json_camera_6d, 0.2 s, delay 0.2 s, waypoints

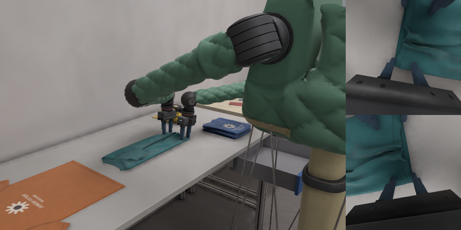R 65 118 1768, -10 95 30, 64 -17 75, 43. L -31 93 1846, 1 98 22, -64 17 -75, 44. Base. Camera 1473, 0 -95 -31
{"right": {"position": [0.065, 0.118, 1.768], "rotation": [-0.765, -0.262, 0.588, 0.637, -0.172, 0.752], "gripper": 0.043}, "left": {"position": [-0.031, 0.093, 1.846], "rotation": [0.767, 0.134, -0.627, -0.641, 0.169, -0.748], "gripper": 0.044}, "base": [0.000, 0.000, 0.000]}

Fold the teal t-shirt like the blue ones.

{"right": {"position": [0.065, 0.121, 1.767], "rotation": [-0.765, -0.264, 0.588, 0.637, -0.171, 0.752], "gripper": 0.036}, "left": {"position": [-0.032, 0.096, 1.846], "rotation": [0.767, 0.133, -0.628, -0.642, 0.166, -0.749], "gripper": 0.037}, "base": [0.000, 0.000, 0.000]}
